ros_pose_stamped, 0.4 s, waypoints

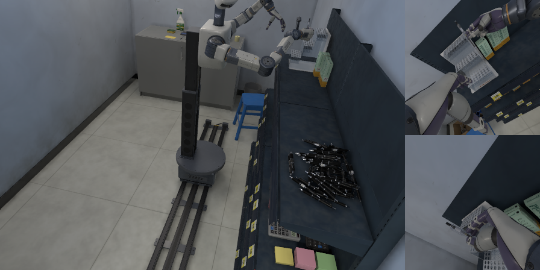R 647 204 1401, 4 100 -1, 100 -4 -5, 5, tips 13 34 125, 23 54 126, 6 55 125, -10 43 57, -22 41 52. L 430 301 1350, 0 0 -100, -100 0 0, 96, tips 15 12 123, 21 -106 124, 4 -106 125, -13 -107 122, -28 -104 102. Base. Camera 365 -1946 1890, -15 80 -58, 97 23 6
right_pose: {position: {x: 0.6466, y: 0.2037, z: 1.4007}, orientation: {x: -0.523, y: -0.479, z: -0.498, w: 0.499}}
right_gripper: {position: 0.0052}
right_thumb: {thumb_x: 0.0125, thumb_y: 0.0342, thumb_z: 0.1250}
right_index: {index_x: 0.0233, index_y: 0.0541, index_z: 0.1256}
right_middle: {middle_x: 0.0061, middle_y: 0.0547, middle_z: 0.1252}
right_ring: {ring_x: -0.0097, ring_y: 0.0428, ring_z: 0.0572}
right_little: {little_x: -0.0220, little_y: 0.0415, little_z: 0.0521}
left_pose: {position: {x: 0.4302, y: 0.3008, z: 1.3495}, orientation: {x: -0.708, y: 0.707, z: -0.001, w: 0.000}}
left_gripper: {position: 0.0960}
left_thumb: {thumb_x: 0.0150, thumb_y: 0.0120, thumb_z: 0.1231}
left_index: {index_x: 0.0211, index_y: -0.1056, index_z: 0.1242}
left_middle: {middle_x: 0.0040, middle_y: -0.1062, middle_z: 0.1253}
left_ring: {ring_x: -0.0125, ring_y: -0.1069, ring_z: 0.1215}
left_little: {little_x: -0.0281, little_y: -0.1044, little_z: 0.1022}
base: {forward: 0.0000, left: 0.0000, turn_left: 0.000}

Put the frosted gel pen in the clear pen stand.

right_pose: {position: {x: 0.6728, y: 0.2232, z: 1.3754}, orientation: {x: -0.522, y: -0.480, z: -0.496, w: 0.501}}
right_gripper: {position: 0.0000}
right_thumb: {thumb_x: 0.0142, thumb_y: 0.0448, thumb_z: 0.1222}
right_index: {index_x: 0.0224, index_y: 0.0496, index_z: 0.1241}
right_middle: {middle_x: 0.0054, middle_y: 0.0494, middle_z: 0.1223}
right_ring: {ring_x: -0.0098, ring_y: 0.0428, ring_z: 0.0572}
right_little: {little_x: -0.0212, little_y: 0.0410, little_z: 0.0515}
left_pose: {position: {x: 0.4301, y: 0.3011, z: 1.3495}, orientation: {x: -0.708, y: 0.707, z: -0.001, w: 0.000}}
base: {forward: 0.0000, left: -0.0001, turn_left: 0.000}
